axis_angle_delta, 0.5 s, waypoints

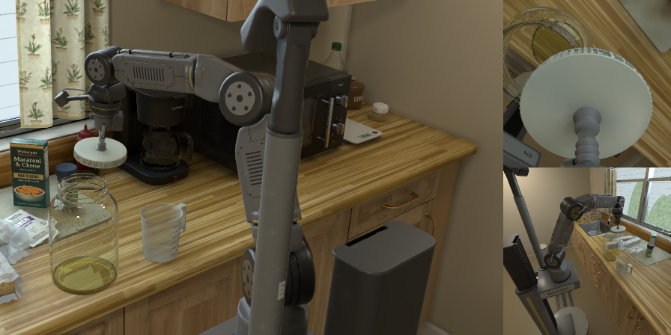R 568 54 311, 12 2 -99, 85 -52 9, 0. Base. Camera -711 869 973, 64 -65 -42, -68 -73 7

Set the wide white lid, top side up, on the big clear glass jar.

position: -2.0 5.8 -2.1; rotation: -0.10 0.96 0.26 7.1
base: 0.0 0.0 0.0
